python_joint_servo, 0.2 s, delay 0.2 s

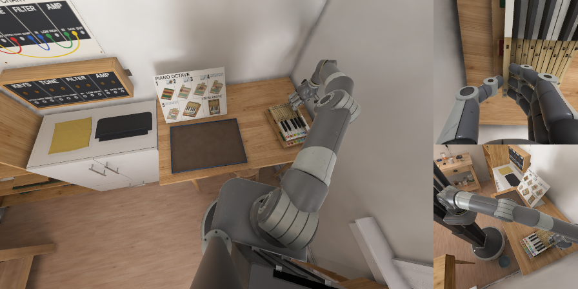R joints 21 80 24 37 -42 76 -150, 808 -157 88, 4 8 -100, -50 86 5, 7, tips 0 -16 176, 30 14 178, 0 14 178, -30 14 178. Torso joints 911. Base. Camera 0 172 919, 43 11 -90, 25 -97 0
arm.servo_j([0.373, 1.396, 0.425, 0.646, -0.737, 1.333, -2.611])
arm.gripper.move(0.007)
arm.move_thumb(0.000, -0.016, 0.176)
arm.move_index(0.030, 0.014, 0.178)
arm.move_middle(0.000, 0.014, 0.178)
arm.move_ring(-0.030, 0.014, 0.178)
torso.move(0.911)
base.move(0.000, 0.000, 0.000)

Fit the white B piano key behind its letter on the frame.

arm.servo_j([0.391, 1.392, 0.439, 0.687, -0.722, 1.273, -2.592])
arm.gripper.move(0.000)
arm.move_thumb(0.000, -0.004, 0.172)
arm.move_index(0.030, 0.007, 0.176)
arm.move_middle(0.000, 0.006, 0.176)
arm.move_ring(-0.030, 0.008, 0.176)
base.move(0.000, 0.000, -0.001)
